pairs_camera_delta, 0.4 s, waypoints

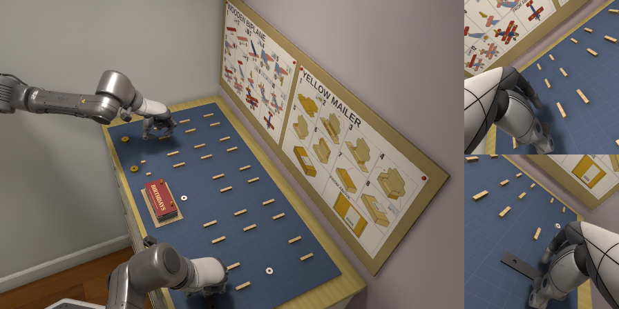R -65 321 863, -7 71 70, 91 -24 33, 15, tips 16 28 122, 18 73 124, 7 47 81, -11 44 72. L -233 -58 1145, -7 71 70, -89 27 -36, 15, tips 16 -29 122, 18 -72 124, 7 -47 80, -11 -44 71. Base. Camera 868, 7 -71 -70

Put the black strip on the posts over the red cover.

R: position x=-2 y=+13 z=+14 rotation rx=+0.1 ry=+0.0 rz=+0.0 grip=+1 thumb thumb_x=+0 thumb_y=+0 thumb_z=+0 index index_x=-1 index_y=+0 index_z=+0 middle middle_x=-1 middle_y=+0 middle_z=-1 ring ring_x=+0 ring_y=+0 ring_z=+0 | L: position x=+0 y=+0 z=+0 thumb thumb_x=+0 thumb_y=+1 thumb_z=+0 index index_x=+0 index_y=+0 index_z=+0 middle middle_x=+1 middle_y=+0 middle_z=+0 ring ring_x=+0 ring_y=+0 ring_z=+0 | base forward=+0 left=+0 turn_left=+0.0
